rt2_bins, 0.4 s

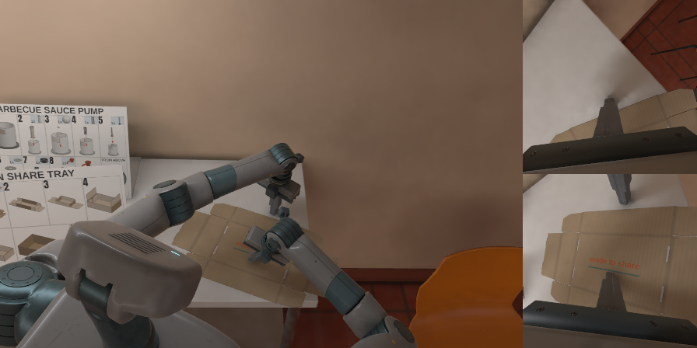R 567 9 18, 20 37 -91, 4 -93 -37, 0. L 758 12 13, 6 4 -100, -24 -97 -5, 0. Camera -116 -219 1165, 64 21 -74, 36 -93 5

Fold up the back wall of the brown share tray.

0 128 128 124 128 128 128 255 120 131 127 128 128 133 255
